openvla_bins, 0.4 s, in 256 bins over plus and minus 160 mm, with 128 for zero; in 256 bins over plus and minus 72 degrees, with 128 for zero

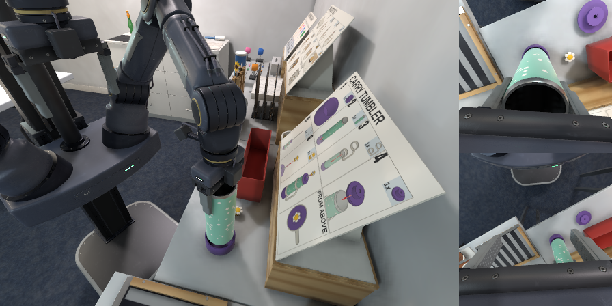R -270 -102 384, -3 76 64, 60 -50 63, 110. L -23 99 476, -3 76 64, 60 -50 62, 72. Base. Camera 1388, 3 -77 -64

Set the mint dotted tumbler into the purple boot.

128 128 128 128 128 128 255 127 143 140 127 128 129 145 128 128 128
